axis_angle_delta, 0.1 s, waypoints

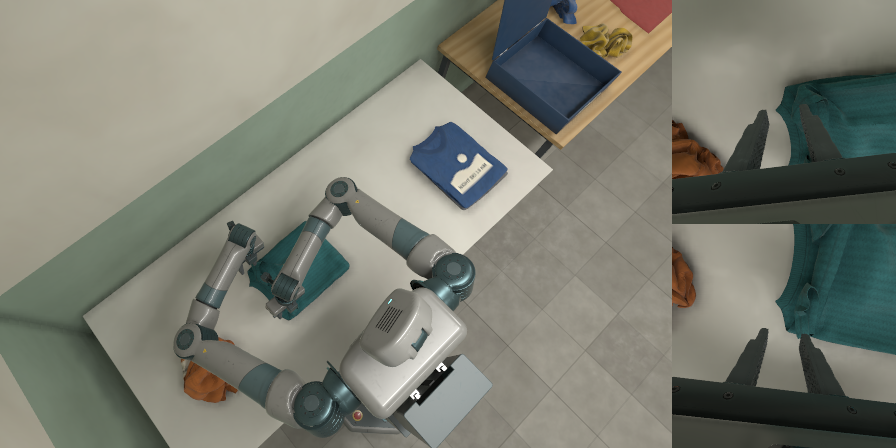R 392 145 917, 0 17 -99, 0 -99 -17, 44. L 609 144 917, 0 17 -99, 0 -99 -17, 44. Base. Camera 94 160 2425, 26 -23 -94, -67 -74 -1

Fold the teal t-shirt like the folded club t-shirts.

right position: 0.0 0.1 0.0; rotation: -0.89 -0.46 0.03 0.7
left position: 0.0 0.1 0.0; rotation: -0.99 -0.13 -0.09 0.9
base: 0.0 -1.9 0.0
